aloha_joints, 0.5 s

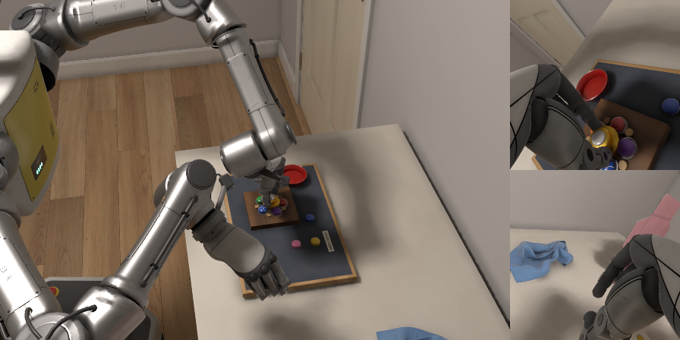R joints 59 69 -45 125 -144 104 -79, 606 -312 161, 35 -5 -93, 67 -68 29, 9, tips 17 32 122, 18 69 124, 7 47 80, -11 44 71. L joints 115 17 -122 78 -76 79 -39, 604 15 64, 0 0 -100, -36 -93 0, 11, tips 15 -30 134, 17 -68 136, 7 -47 69, -11 -46 61. Torso joints 634. Base. Camera 607 -1011 1082, -3 74 -68, 100 2 -2
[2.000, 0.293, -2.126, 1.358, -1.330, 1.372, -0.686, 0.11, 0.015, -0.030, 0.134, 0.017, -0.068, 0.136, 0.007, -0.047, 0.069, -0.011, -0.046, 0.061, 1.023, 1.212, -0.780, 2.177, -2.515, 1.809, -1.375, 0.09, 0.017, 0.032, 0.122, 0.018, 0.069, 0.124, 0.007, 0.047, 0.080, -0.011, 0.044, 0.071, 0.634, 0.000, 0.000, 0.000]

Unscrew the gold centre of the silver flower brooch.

[1.809, 0.235, -2.139, 0.880, -0.795, 1.744, -0.041, 0.00, 0.016, -0.042, 0.131, 0.018, -0.057, 0.132, 0.007, -0.048, 0.067, -0.011, -0.046, 0.060, 1.024, 1.213, -0.779, 2.178, -2.513, 1.809, -1.375, 0.09, 0.016, 0.032, 0.122, 0.017, 0.069, 0.124, 0.006, 0.047, 0.080, -0.011, 0.044, 0.071, 0.634, 0.000, 0.000, 0.000]
